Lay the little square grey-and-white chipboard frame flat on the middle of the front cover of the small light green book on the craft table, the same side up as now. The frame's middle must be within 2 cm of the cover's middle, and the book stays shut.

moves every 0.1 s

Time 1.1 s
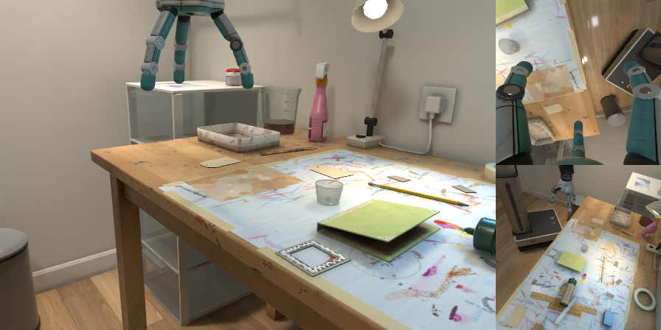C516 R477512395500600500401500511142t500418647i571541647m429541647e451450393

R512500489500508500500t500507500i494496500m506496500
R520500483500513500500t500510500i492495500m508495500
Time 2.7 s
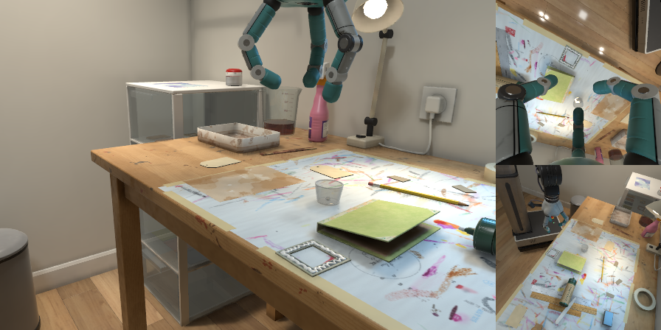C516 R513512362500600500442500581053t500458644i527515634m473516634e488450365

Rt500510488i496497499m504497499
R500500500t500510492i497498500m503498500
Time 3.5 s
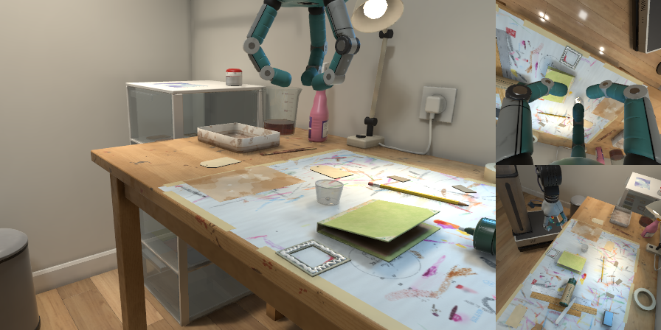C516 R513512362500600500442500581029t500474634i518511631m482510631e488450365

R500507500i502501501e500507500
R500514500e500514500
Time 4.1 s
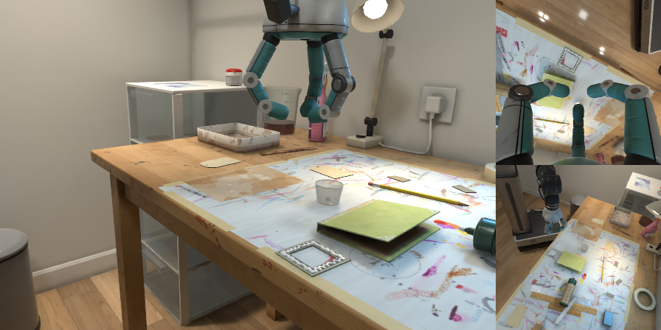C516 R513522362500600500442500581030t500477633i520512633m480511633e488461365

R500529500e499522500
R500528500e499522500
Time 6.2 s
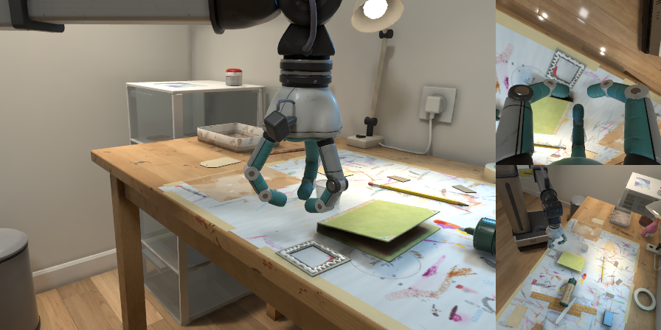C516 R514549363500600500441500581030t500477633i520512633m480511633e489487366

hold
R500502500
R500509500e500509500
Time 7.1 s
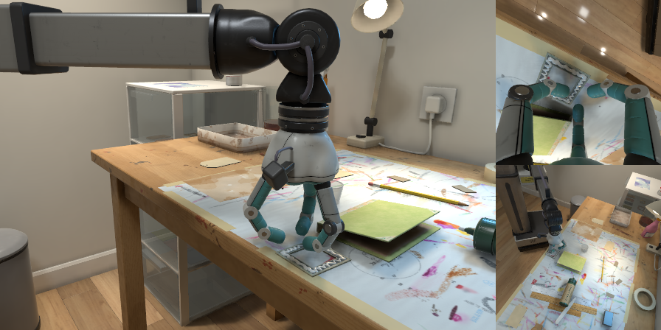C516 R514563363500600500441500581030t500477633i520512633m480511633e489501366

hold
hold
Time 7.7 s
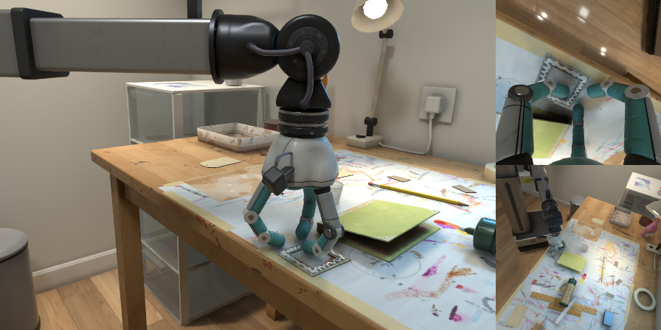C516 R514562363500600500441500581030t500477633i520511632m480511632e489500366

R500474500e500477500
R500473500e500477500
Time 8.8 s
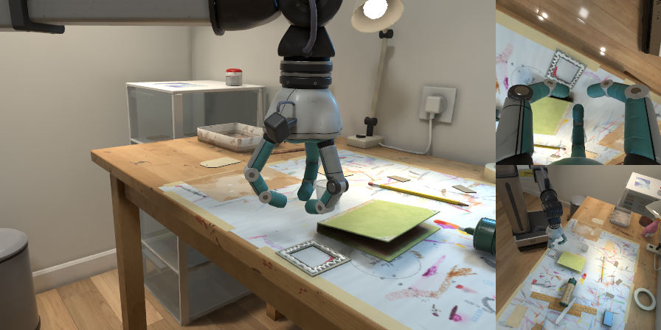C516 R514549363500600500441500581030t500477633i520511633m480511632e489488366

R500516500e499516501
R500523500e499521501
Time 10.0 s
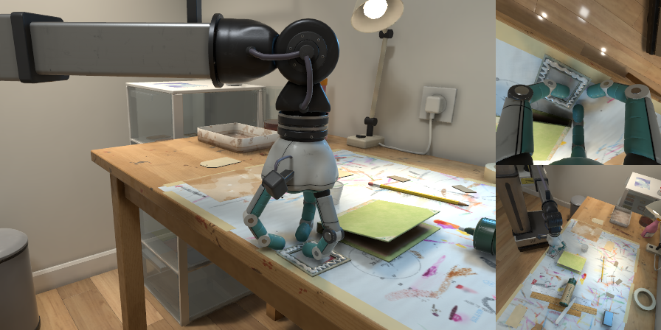C516 R514564363500600500441500581030t500477632i520511632m480511632e489503366

hold
Rt500504501i496498501m504498501
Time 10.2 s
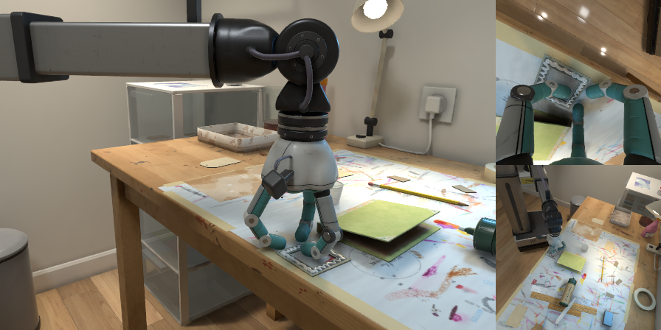C516 R514564363500600500441500581025t500480632i518510632m482510632e489503366

Rt500503501i496498501m504498501
Rt500503501i496498501m504498501
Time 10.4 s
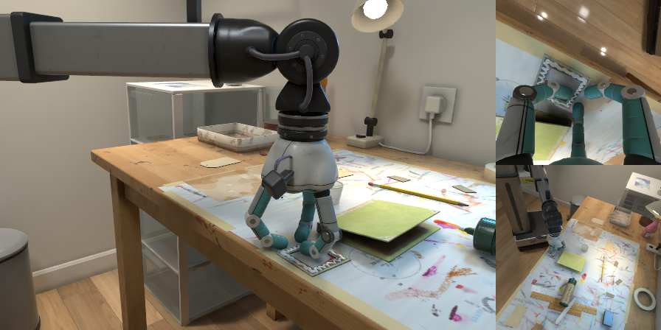C516 R514564363500600500441500581020t500482632i516509632m484509632e489503366

Rt500503501i496498501m504498501
Rt500503501i496498501m504498501
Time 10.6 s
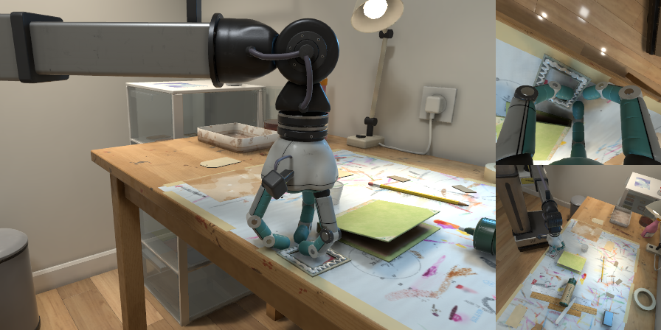C516 R514564363500600500441500581016t500484632i513508632m487508632e489503366

Rt500498500i501500500m504498500
Rm504497500
Rm504497500
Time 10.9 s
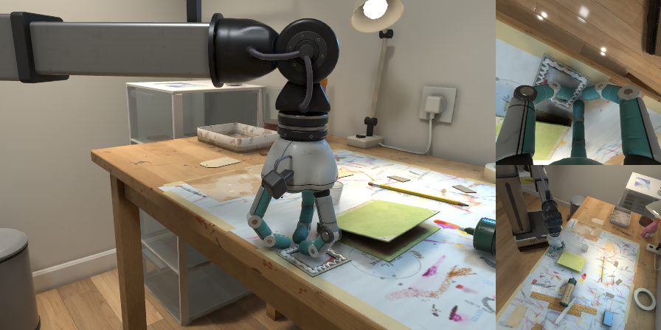C516 R514564364500600500441500581015t500483632i513507632m489507632e489503366

Rt500501500i499500500m500499500
Rt500503500i496499499m501499499
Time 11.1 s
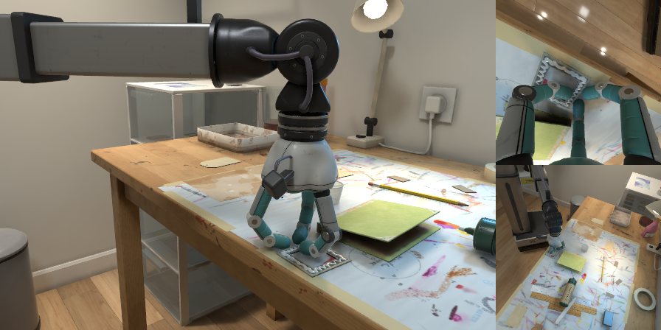C516 R514564364500600500441500581014t500482632i513507632m490507632e489503366

Rt500504499i495498498m502498498
hold
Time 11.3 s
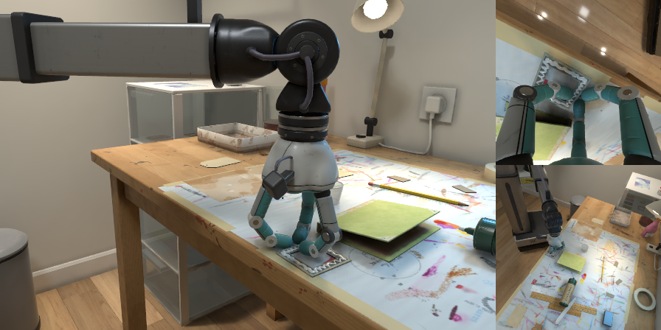C516 R514564363500600500441500581012t500483631i511508631m490507632e489503366

Ri498497499
Ri500497499
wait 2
R499498500
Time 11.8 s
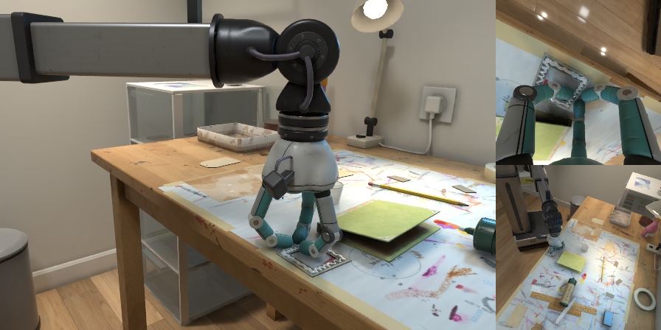C516 R514564363500600500441500581012t500483631i511508631m490507632e489503366

R499492500e499492500
R500483500e500484500
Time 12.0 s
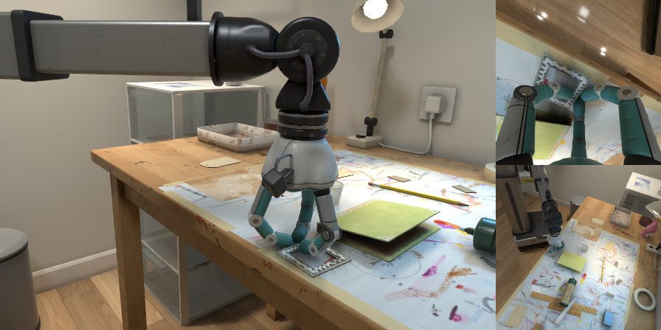C516 R514563363500600500441500581012t500483632i511507631m491507631e489501366

R500476500m501496499e500478500
R500473500e500477500
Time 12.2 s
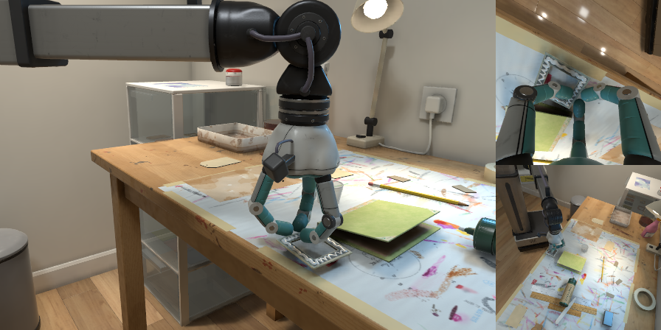C516 R514558363500600500441500581012t500483633i511507631m491507631e489497366

R500474500e499477500
R500478500i498499499m502498498e500478500
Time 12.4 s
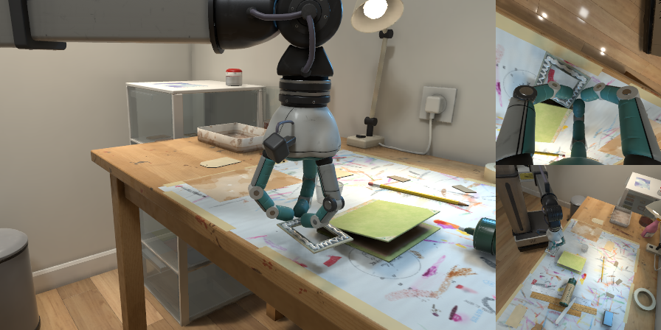C516 R514553363500600500441500581012t500483633i511506631m491506631e489491366

R500486500e499486500
hold
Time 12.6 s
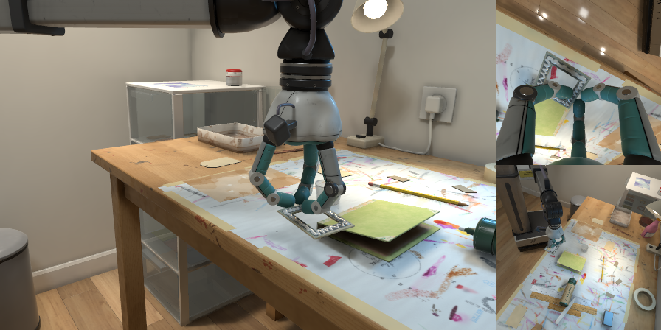C516 R514549363500600500441500581011t500483633i510507631m491507631e489488366

Rt500505498i498498499m502497499
hold
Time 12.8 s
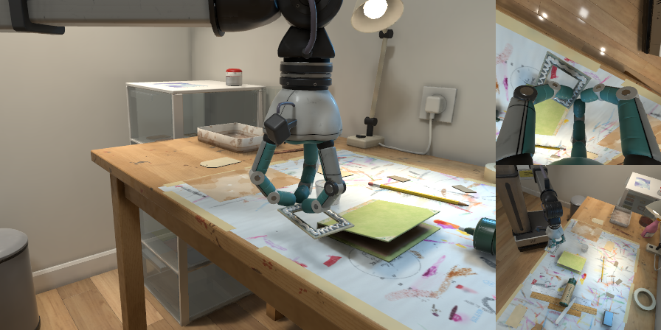C516 R514549363500600500441500581010t500483633i509507630m492507631e489488366

hold
R501500501
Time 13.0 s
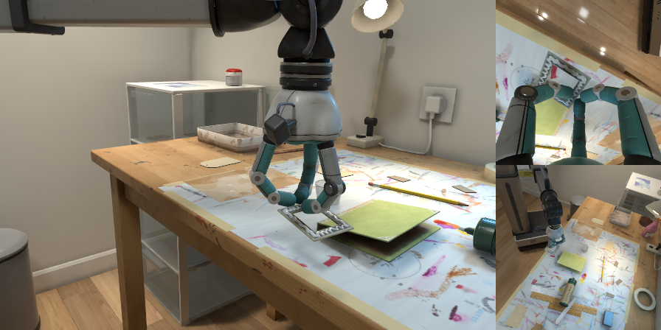C516 R514550363500600500441500581010t500483633i509507630m492506631e489488366

R508500507499499499500
R517500514499498499500
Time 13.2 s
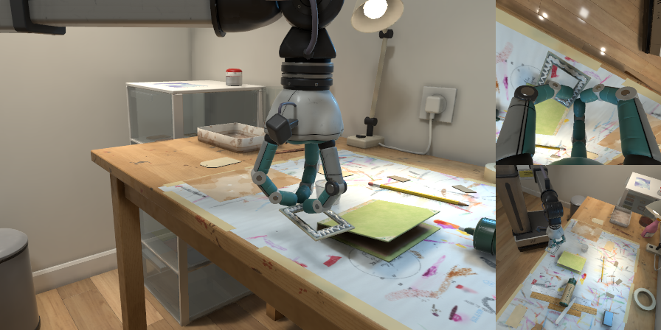C516 R515550365500600500441500580010t500483634i509507630m492506631e490488367

R528500522498496499500
R536500527498495498500
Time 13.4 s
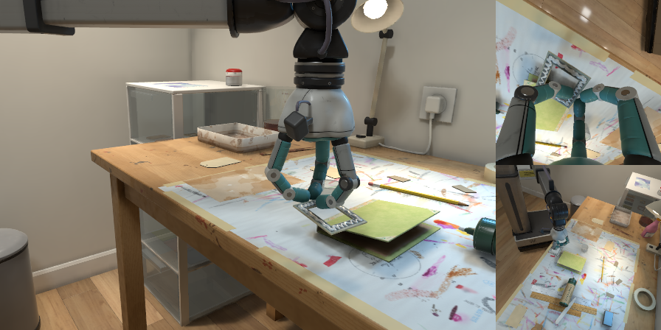C516 R521549369501600499439502579010t500483634i509507630m492506631e495488371

R539500531498495498500
R538500529498496498500
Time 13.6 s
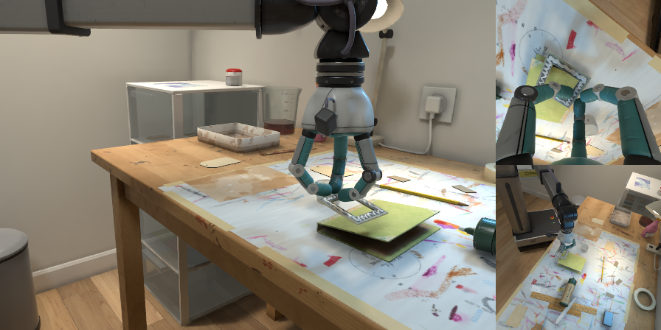C516 R529549375502600497436504576010t500483634i509507630m492506631e502488378

R532500525498497498500
R523500519499497498500
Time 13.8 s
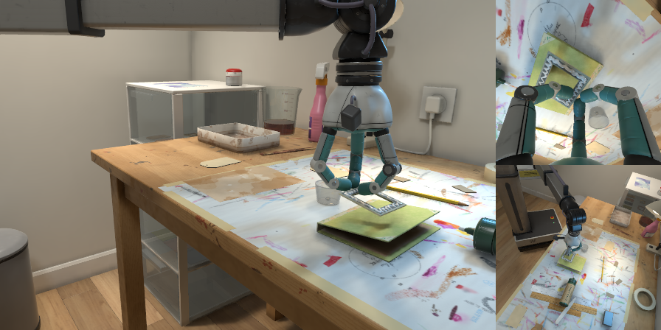C516 R537549381504600496434506575010t500483634i509507630m492506631e509488384

R514500511
R507500505
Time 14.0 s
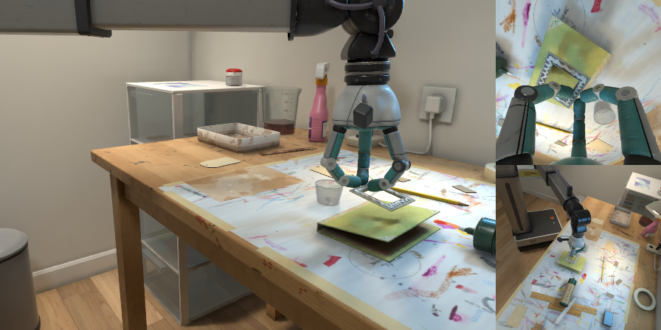C516 R540549383505600495433507574010t500483634i509507630m492506631e512488386

R503500502
hold
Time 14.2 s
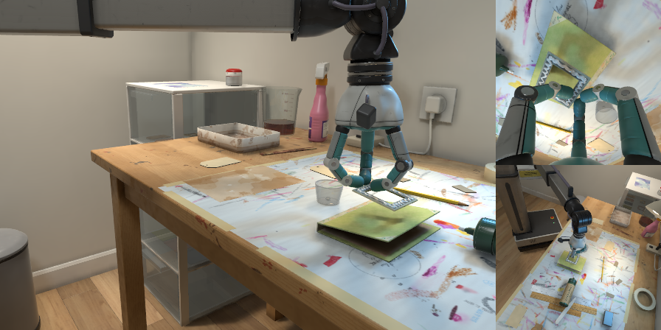C516 R541550384505600495433507574010t500483634i509507630m492506631e512488386

hold
hold
R500502500
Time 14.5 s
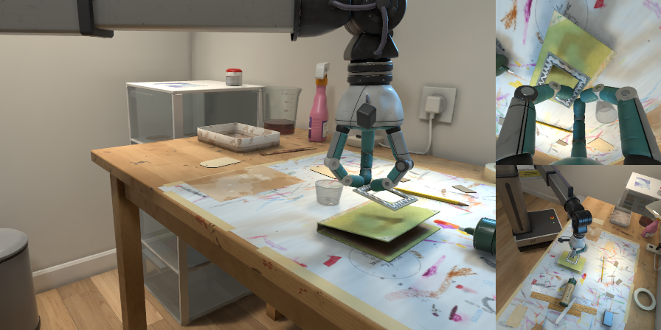C516 R541550384505600495433507574010t500483634i509507630m492506631e512488386

R500509500e500509502
R500517500e500517502
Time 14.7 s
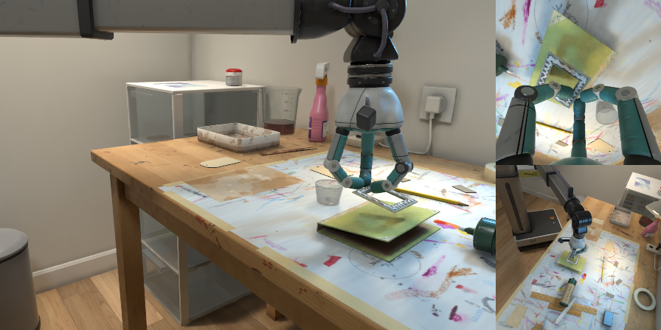C516 R541551384505600495433507574010t500483634i509507630m492506631e512490386

R500522500e500521501
R500521500e500521501
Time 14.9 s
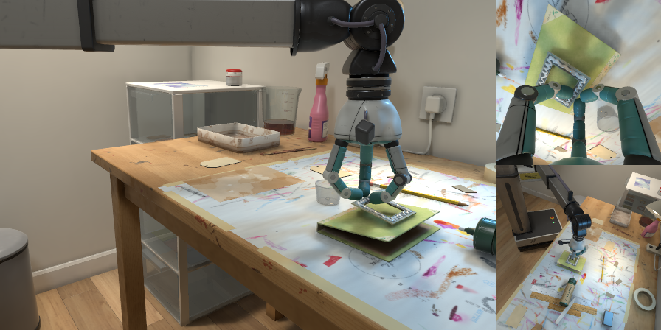C516 R541556384505600495433507574010t500483634i509507630m492507631e512494386

R500515500e500515501
Rt500505497i498498499m502496498
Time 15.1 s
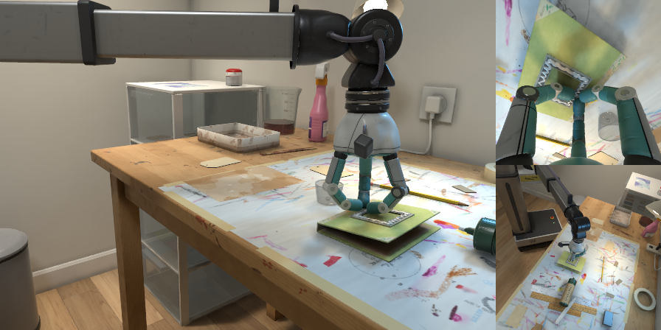C516 R541559384505600495433507574005t500487631i508505630m493505630e512498386

hold
Rt500501500i498499500m502499500
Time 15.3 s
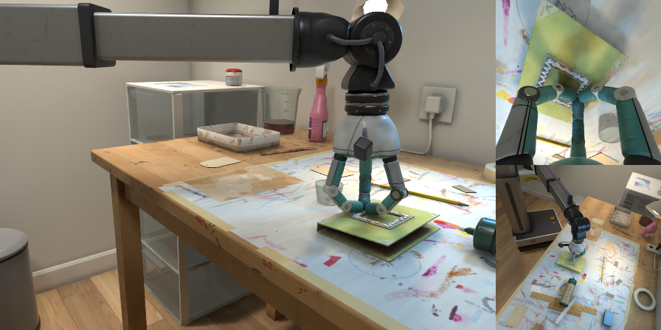C516 R541560384505600495433507574003t500488630i508504630m493503630e512498386

Rt500501500
hold
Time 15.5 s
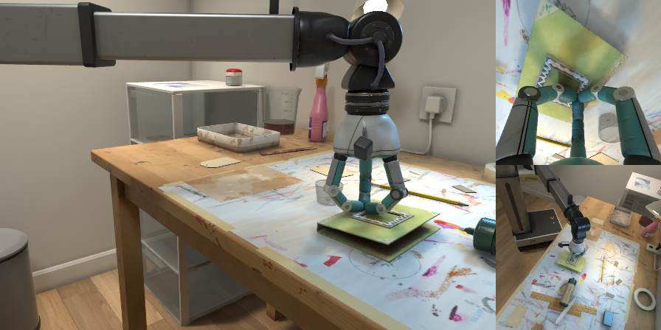C516 R541559384505600495433507574002t500489631i508504630m493503630e513498386

Rt500501500i498499499m502499499
Ri498499499
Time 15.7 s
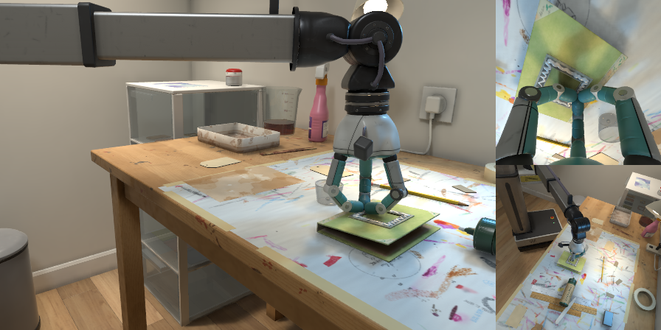C516 R541559384505600495433507574002t500489631i508504630m494503631e512498386

Rt500497501i502501500m498502500
Rt500491502i508505502m491506502
